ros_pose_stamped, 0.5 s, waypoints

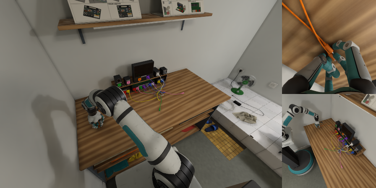R 627 279 16, -2 0 -100, -100 -7 2, 29, tips 0 29 100, 29 -10 146, 12 16 148, -12 15 148, -18 -5 147. Base. Camera 19 155 835, 67 -30 -68, -41 -91 0
pose: {position: {x: 0.6266, y: 0.2794, z: 0.0155}, orientation: {x: 0.730, y: -0.683, z: -0.008, w: 0.008}}
gripper: {position: 0.0294}
thumb: {thumb_x: 0.0000, thumb_y: 0.0285, thumb_z: 0.1004}
index: {index_x: 0.0289, index_y: -0.0098, index_z: 0.1464}
middle: {middle_x: 0.0124, middle_y: 0.0159, middle_z: 0.1477}
ring: {ring_x: -0.0122, ring_y: 0.0151, ring_z: 0.1476}
little: {little_x: -0.0179, little_y: -0.0049, little_z: 0.1465}
base: {forward: 0.0000, left: 0.0000, turn_left: 0.000}

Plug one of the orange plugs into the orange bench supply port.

pose: {position: {x: 0.6268, y: 0.2795, z: 0.0147}, orientation: {x: 0.730, y: -0.683, z: -0.008, w: 0.008}}
gripper: {position: 0.0105}
thumb: {thumb_x: 0.0000, thumb_y: 0.0280, thumb_z: 0.1000}
index: {index_x: 0.0293, index_y: -0.0090, index_z: 0.1464}
middle: {middle_x: 0.0021, middle_y: 0.0094, middle_z: 0.1437}
ring: {ring_x: -0.0028, ring_y: 0.0102, ring_z: 0.1443}
little: {little_x: -0.0177, little_y: -0.0060, little_z: 0.1465}
base: {forward: 0.0000, left: 0.0001, turn_left: 0.001}
